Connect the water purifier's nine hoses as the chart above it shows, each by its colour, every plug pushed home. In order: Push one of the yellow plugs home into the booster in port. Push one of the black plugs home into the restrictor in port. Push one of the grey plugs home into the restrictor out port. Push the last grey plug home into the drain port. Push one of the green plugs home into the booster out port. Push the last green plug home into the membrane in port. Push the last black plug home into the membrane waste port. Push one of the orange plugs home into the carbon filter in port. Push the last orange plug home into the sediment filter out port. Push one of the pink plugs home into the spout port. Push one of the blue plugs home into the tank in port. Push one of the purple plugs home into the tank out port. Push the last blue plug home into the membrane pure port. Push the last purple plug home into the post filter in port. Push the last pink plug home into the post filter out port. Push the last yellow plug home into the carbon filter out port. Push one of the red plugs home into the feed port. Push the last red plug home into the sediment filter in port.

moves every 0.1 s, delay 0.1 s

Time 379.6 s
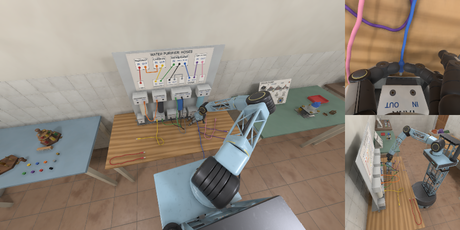C550 R568760447489598517403493477006t500482659i530593677m500512662r470593677e622615365 E484550

R499519499i500502499r500503499
R500512500t500511493i500502499m500484490
Rt500512492m500481488r500502499
R499507499t500513492m500477484
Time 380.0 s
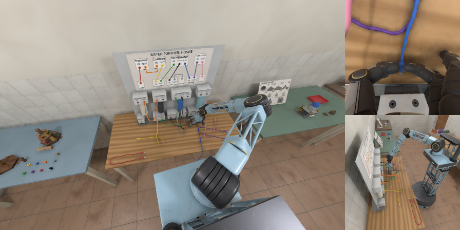C550 R568768448487598517403491477006t500482658i530596675m500512662r470593677e622621366 E484550

Rt500515491i500498501m500475482
Rt500517489m500472479
Rt500518488m500470477
hold
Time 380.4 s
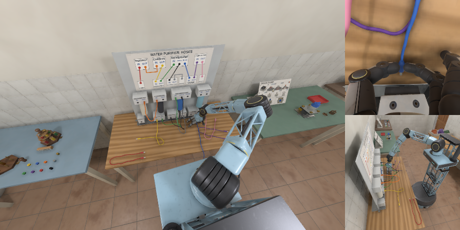C550 R568768448486598516403490477006t500482658i530596675m500512662r470594677e623622365 E484550

hold
hold
hold
hold
